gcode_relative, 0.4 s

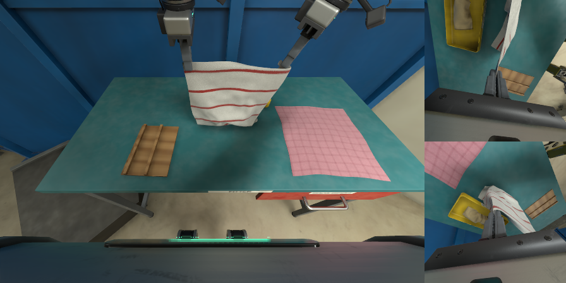R 504 -202 1110, 3 29 -96, -81 57 15, 2. L 502 64 1105, 10 0 -100, -100 -1 -10, 2. Base. Head 0 55. Camera 112 0 1298, 57 0 -82, 0 -100 0

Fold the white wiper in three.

T1 G91 G1 X-20.2 Y10.1 Z-21.0 A-0.9 B-1.1 C2.8 S0.0
T2 G91 G1 X-20.7 Y9.6 Z-20.9 A-0.1 B-0.5 C0.0 S0.0
